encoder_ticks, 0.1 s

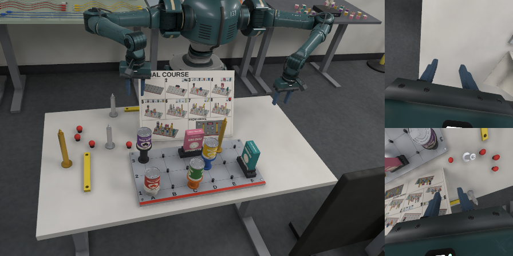R joints 95 83 -85 109 -87 98 38, 383 -419 240, 1 0 -100, -20 -98 0, 40. L joints 107 57 -120 116 -88 72 57, 402 254 140, -1 0 -100, 1 -100 0, 52. Torso joints 421. Base. Camera 1367 -590 934, -70 31 -65, 30 95 12
3124,2992,1076,3290,1064,3164,2481,40,3267,2698,681,3366,1047,2870,2693,52,421,0,0,2048

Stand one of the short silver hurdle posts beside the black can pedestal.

3118,3104,1090,3348,1069,3174,2495,40,3268,2698,681,3367,1046,2870,2693,52,421,0,0,2048
